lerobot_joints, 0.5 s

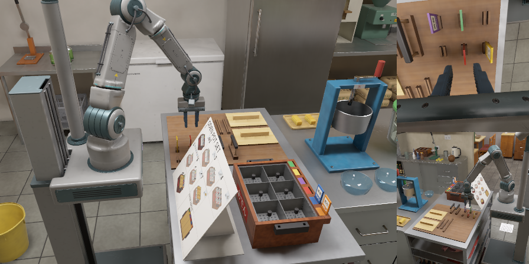R joints -61 24 -32 127 21 34 104, 385 211 147, 0 0 -100, -100 2 0, 34. Torso joints 604. Base. Camera 228 -1004 859, 13 84 -52, 99 -15 1
{"j1.pos": -60.5, "j2.pos": 23.6, "j3.pos": -31.7, "j4.pos": 127.2, "j5.pos": 21.4, "j6.pos": 34.2, "j7.pos": 104.2, "grip.pos": 31, "t1.pos": 604.4, "forward.pos": 0.0, "left.pos": 0.0, "turn_left.pos": 0.0}

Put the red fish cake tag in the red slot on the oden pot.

{"j1.pos": -57.2, "j2.pos": 27.2, "j3.pos": -27.5, "j4.pos": 128.7, "j5.pos": 26.3, "j6.pos": 28.8, "j7.pos": 100.2, "grip.pos": 31, "t1.pos": 604.4, "forward.pos": 0.1, "left.pos": 0.0, "turn_left.pos": 0.0}
